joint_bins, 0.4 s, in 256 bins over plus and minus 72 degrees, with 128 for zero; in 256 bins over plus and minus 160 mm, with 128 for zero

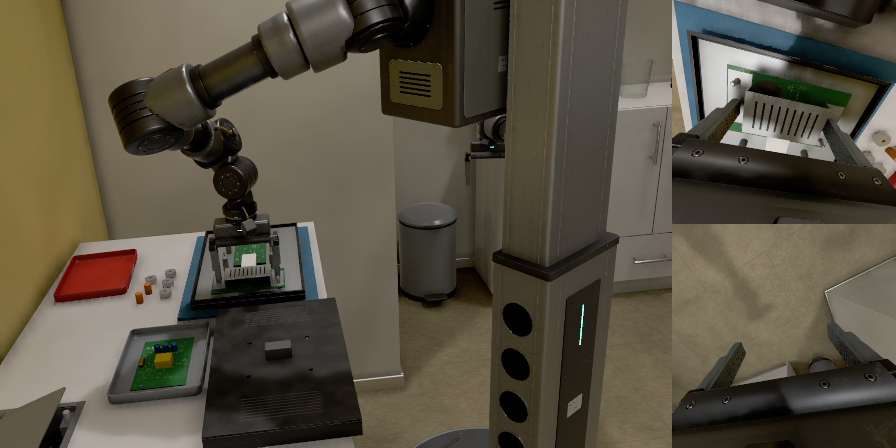R joints 11 10 27 86 20 -101 0, 425 -503 24, 0 0 -100, 74 68 0, 110. L joints 59 50 -97 106 -65 -27 108, 386 331 46, 0 0 -100, 56 83 0, 110. Torso joints 831. Base. Camera -717 955 645, 73 -57 -37, -63 -77 -6

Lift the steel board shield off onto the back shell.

128 128 128 128 128 128 128 255 128 128 128 128 128 128 128 211 128 128 128 128
